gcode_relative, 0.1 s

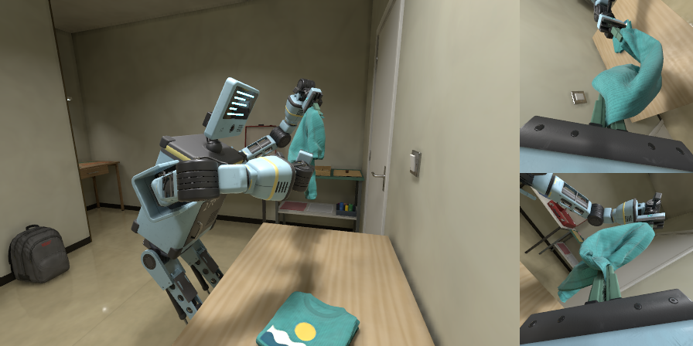R 498 -10 1201, -10 99 9, 34 -5 94, 3. L 533 213 1373, 35 -64 -68, -47 51 -72, 5. Base. Camera 630 -933 1346, -31 93 -20, 95 31 -2

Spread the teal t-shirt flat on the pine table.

T1 G91 G1 X2.1 Y-3.3 Z6.1 A-1.0 B-3.7 C0.2 S0.5
T2 G91 G1 X0.7 Y5.1 Z-6.7 A-0.7 B0.6 C0.6 S0.0
